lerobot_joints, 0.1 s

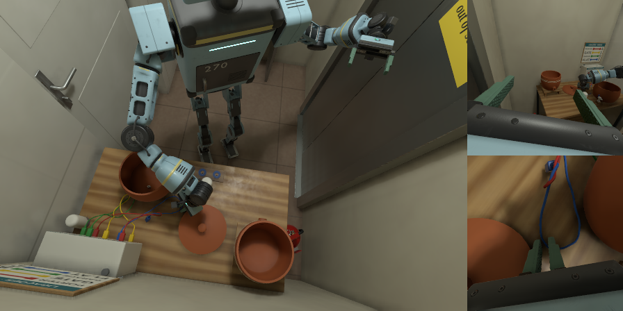R joints 71 33 -82 69 -133 91 114, 514 -352 26, -4 -48 -88, -95 -25 18, 13. L joints -1 48 60 121 121 -70 135, 342 434 484, 72 -69 -7, -69 -70 -19, 110. Torso joints 492. Base. Camera 725 -266 1103, -32 19 -93, 34 94 7
{"right_j1.pos": 71.3, "right_j2.pos": 32.6, "right_j3.pos": -82.2, "right_j4.pos": 68.8, "right_j5.pos": -133.2, "right_j6.pos": 91.5, "right_j7.pos": 114.1, "right_grip.pos": 12, "left_j1.pos": -1.5, "left_j2.pos": 48.3, "left_j3.pos": 60.0, "left_j4.pos": 121.3, "left_j5.pos": 121.5, "left_j6.pos": -70.0, "left_j7.pos": 135.0, "left_grip.pos": 100, "t1.pos": 491.8, "forward.pos": 0.0, "left.pos": 0.0, "turn_left.pos": 0.0}

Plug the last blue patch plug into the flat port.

{"right_j1.pos": 71.3, "right_j2.pos": 32.8, "right_j3.pos": -82.2, "right_j4.pos": 68.8, "right_j5.pos": -133.2, "right_j6.pos": 91.4, "right_j7.pos": 114.0, "right_grip.pos": 17, "left_j1.pos": -1.5, "left_j2.pos": 48.2, "left_j3.pos": 60.0, "left_j4.pos": 121.3, "left_j5.pos": 121.5, "left_j6.pos": -70.0, "left_j7.pos": 135.0, "left_grip.pos": 100, "t1.pos": 491.8, "forward.pos": 0.0, "left.pos": -0.1, "turn_left.pos": 0.0}
